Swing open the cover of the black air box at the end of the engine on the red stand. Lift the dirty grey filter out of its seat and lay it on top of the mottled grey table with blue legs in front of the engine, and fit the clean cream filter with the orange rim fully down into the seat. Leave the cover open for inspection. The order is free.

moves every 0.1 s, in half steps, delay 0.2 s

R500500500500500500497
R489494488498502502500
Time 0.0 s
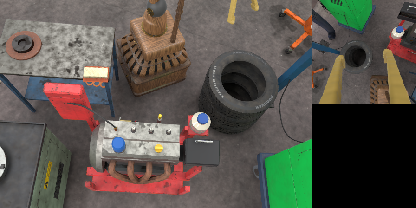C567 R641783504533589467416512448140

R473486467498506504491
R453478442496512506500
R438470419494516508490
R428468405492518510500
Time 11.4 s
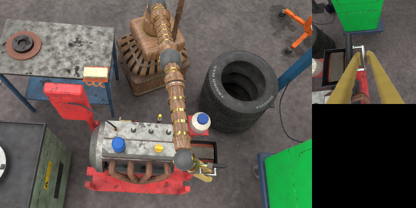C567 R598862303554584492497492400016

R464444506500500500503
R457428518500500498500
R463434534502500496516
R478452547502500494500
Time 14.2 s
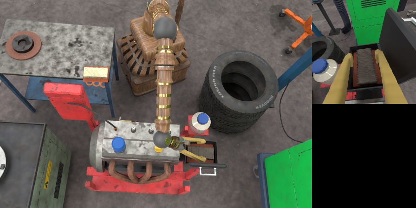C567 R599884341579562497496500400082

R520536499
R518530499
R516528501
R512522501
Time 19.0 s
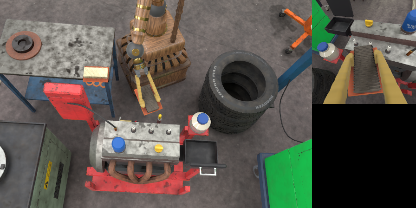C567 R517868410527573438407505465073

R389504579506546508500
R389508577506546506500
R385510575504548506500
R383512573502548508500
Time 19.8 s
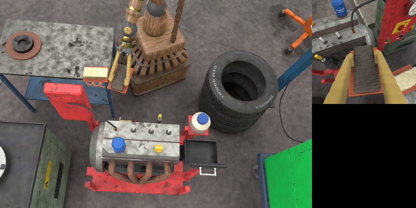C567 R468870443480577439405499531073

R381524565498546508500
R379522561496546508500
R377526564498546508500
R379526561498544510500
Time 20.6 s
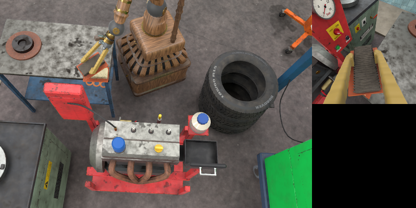C567 R416880472441571462442495581073

R383540559494540508500
R387542559494540508500
R389548559496540510500
R393554559496538508500
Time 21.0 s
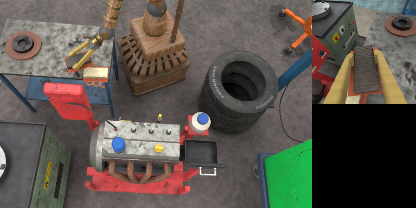C567 R391888486429567478468497595073

R402558554496536508500
R418554546496532508500
R439542531498524506500
R463528518498514502500
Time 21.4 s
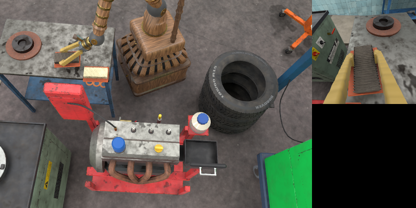C567 R370900499422563496494499600073

R482512505500506502500
hold
hold
hold
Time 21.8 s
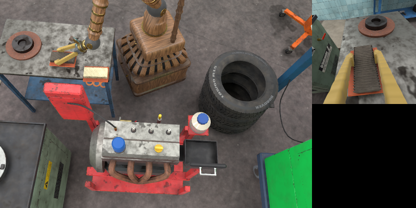C567 R363905503421561503504500600073

hold
hold
R498504500500500498500
R498508500500500496500
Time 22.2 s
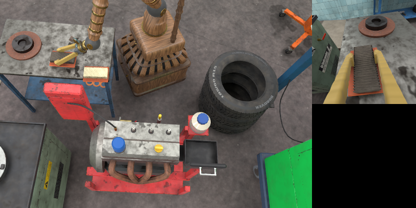C567 R363905502421561503504500600073

R500510498500500494500
R500510498500500494500
R500510500500500496500
R500510500498500496500
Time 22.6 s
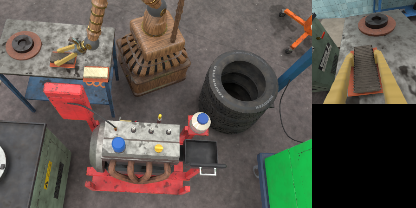C567 R363907502423563503504500600073

R500510500500500496500
R498510500500500494500
R498510500
R500510500500500496500
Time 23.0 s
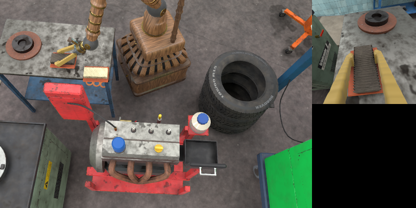C567 R362910502425566503504500600073

R500512500500500494500
R498510500
R500498500500500500500
hold
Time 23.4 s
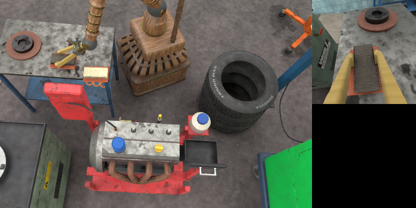C567 R362911502426567503504500600073

R498498502
hold
hold
hold
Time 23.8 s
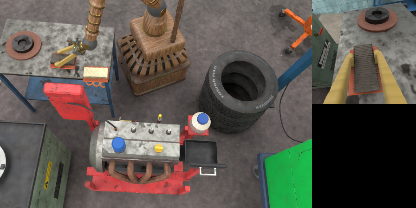C567 R362911502426567502504500600073

R500498500500500500515
hold
hold
hold
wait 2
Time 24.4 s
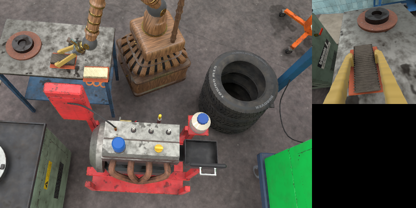C567 R362911502426567502504500600080

R500498500
R500480500
R502458500
R518440493
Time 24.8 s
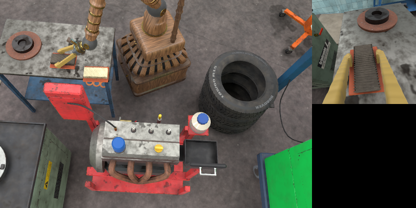C567 R362911502426567502504500600088

R539434486500500502504
R571450475
R596474464502500504507
R608488459502498504500
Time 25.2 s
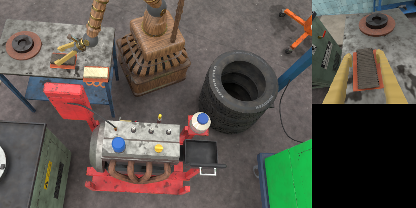C567 R366900501425567502504500600088

R610496461502498502509
R610496461500498502500
R610496459500498502503
R612496459
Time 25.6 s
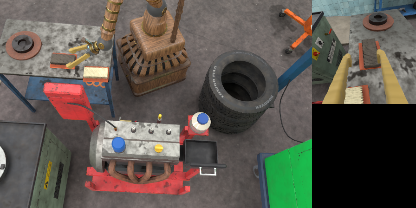C567 R389896493423564503503499600097

R610498461500498500500
R602498463
R591498468498498500500
R569498475498498500500
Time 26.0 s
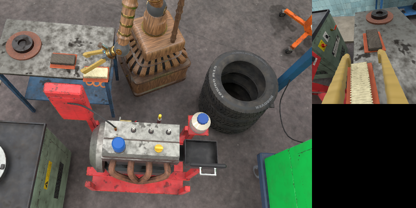C567 R413895485422562502501499600100

R545500482500498500500
R524502491
hold
hold
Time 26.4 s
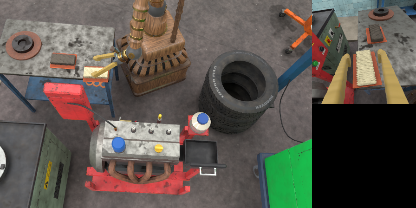C567 R428894479421561500500500600100

R500500500
R500500500
R490514498
R480530497
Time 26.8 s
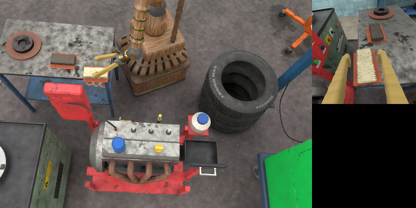C567 R429894479421562500500500600100

R474542497
R472544499
R476542501
R480536499
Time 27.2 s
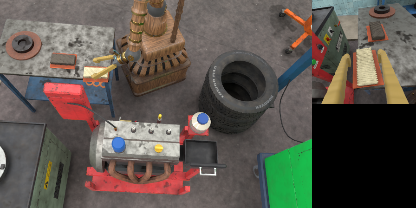C567 R426900478421562500500500600100

R484532499
R486526501
R492516500
R498506500
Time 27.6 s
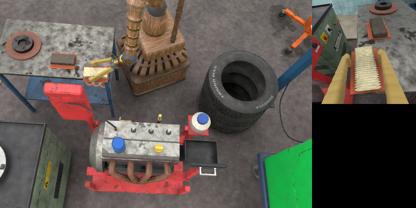C567 R421908478421562500500500600100

hold
R500498500500498500460
R500498500500498500460
R500500500500500500460
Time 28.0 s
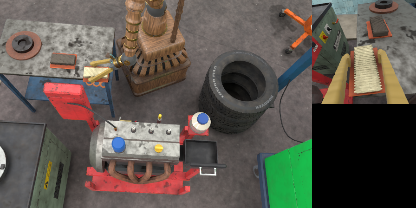C567 R420911478421562500500500600100

hold
R500498500500500500461
hold
hold
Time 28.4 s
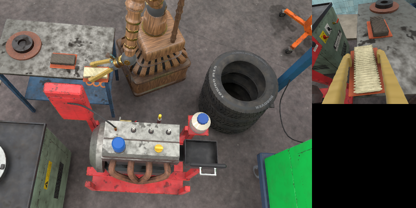C567 R420911478421562500500500600090

R500500500
hold
hold
R500498500
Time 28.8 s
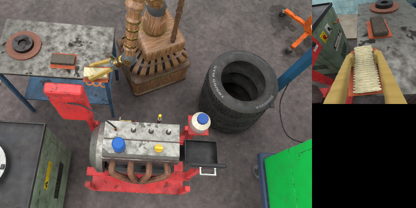C567 R420911478421562500499500600073

R500478500
R500454500
R506426500
R516408499500498500500
